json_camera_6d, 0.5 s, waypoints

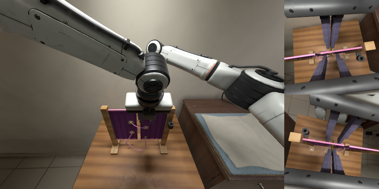R 19 74 437, -13 95 28, -99 -12 -8, 5. L 18 106 397, 0 57 82, 100 0 0, 32. Base. Head 0 35. Camera 1374, 0 -82 -58
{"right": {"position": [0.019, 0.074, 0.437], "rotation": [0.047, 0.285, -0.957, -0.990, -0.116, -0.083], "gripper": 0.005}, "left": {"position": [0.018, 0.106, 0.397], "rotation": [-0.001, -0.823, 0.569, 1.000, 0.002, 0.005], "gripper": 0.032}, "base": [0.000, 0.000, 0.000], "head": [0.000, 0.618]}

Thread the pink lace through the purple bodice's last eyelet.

{"right": {"position": [0.019, 0.081, 0.430], "rotation": [0.047, 0.276, -0.960, -0.990, -0.117, -0.082], "gripper": 0.000}, "left": {"position": [0.018, 0.106, 0.397], "rotation": [-0.002, -0.823, 0.569, 1.000, 0.001, 0.005], "gripper": 0.032}, "base": [0.000, 0.000, 0.000], "head": [0.000, 0.618]}
